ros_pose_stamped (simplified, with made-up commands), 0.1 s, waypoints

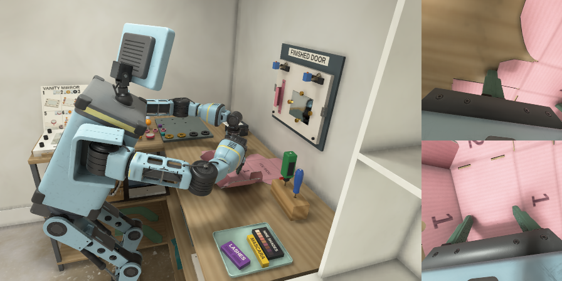R 582 -1 837, -4 36 -93, 100 10 0, 89. L 658 201 832, 0 0 -100, 10 -100 0, 0. Base. Camera 236 -1100 1549, 20 88 -43, 98 -20 4
right_pose: {position: {x: 0.5819, y: -0.0006, z: 0.8374}, orientation: {x: -0.660, y: -0.728, z: -0.123, w: 0.136}}
right_gripper: {position: 0.0885}
left_pose: {position: {x: 0.6577, y: 0.2006, z: 0.8320}, orientation: {x: -0.999, y: -0.049, z: -0.001, w: 0.001}}
left_gripper: {position: 0.0000}
base: {forward: 0.0000, left: 0.0000, turn_left: 0.000}

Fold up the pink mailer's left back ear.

right_pose: {position: {x: 0.5806, y: 0.0014, z: 0.8257}, orientation: {x: -0.662, y: -0.727, z: -0.119, w: 0.138}}
right_gripper: {position: 0.0891}
left_pose: {position: {x: 0.6591, y: 0.1962, z: 0.8320}, orientation: {x: -0.999, y: -0.040, z: 0.002, w: -0.002}}
base: {forward: -0.0001, left: 0.0003, turn_left: 0.000}
